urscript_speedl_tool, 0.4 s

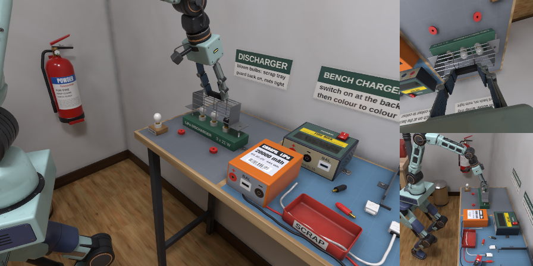R 58 257 734, 30 91 29, -70 0 71, 59. Base. Camera 417, 1 49 87, 100 -3 0

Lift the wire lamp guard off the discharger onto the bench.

speedl(in_tool([0.048, -0.022, -0.113, 0.00, 0.00, 0.00]), a=5)
rq_move(154)
set_base([0.000, 0.000, 0.000])
